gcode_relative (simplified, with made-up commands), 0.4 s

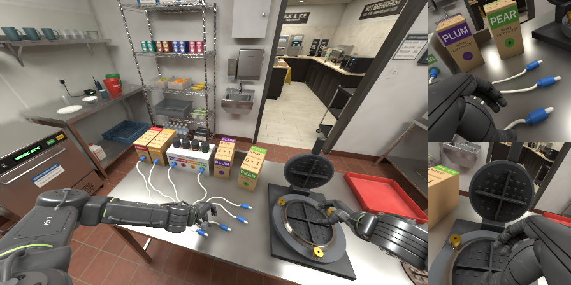R 450 -263 203, 13 37 -92, 94 -34 0, 32, tips 13 17 104, 19 62 106, 5 62 105, -8 34 55, -17 33 50. L 406 100 70, -2 -39 -92, -100 7 0, 32, tips 13 -17 104, 20 -62 105, 5 -62 105, -8 -34 55, -18 -33 50. Base. Camera 137 21 682, 77 20 -60, 25 -97 0

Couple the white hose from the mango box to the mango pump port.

T2 G91 G1 X5.2 Y-28.9 Z-35.6 A0.0 B0.1 C-1.7 S32.2
